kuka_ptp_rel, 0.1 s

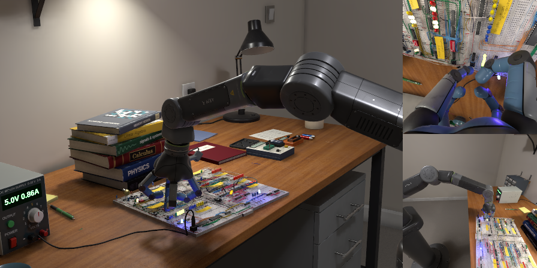R joints 22 62 -37 57 -141 -59 34, 554 -441 45, 16 -13 -98, 1 99 -13, 7, tips 0 0 147, 23 0 109, 0 23 109, -23 0 108. Camera 623 817 562, -12 -96 -26, -99 13 -2

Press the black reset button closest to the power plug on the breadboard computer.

PTP_REL {A1 0.03, A2 0.27, A3 0.05, A4 -0.12, A5 0.10, A6 0.15, A7 0.01}
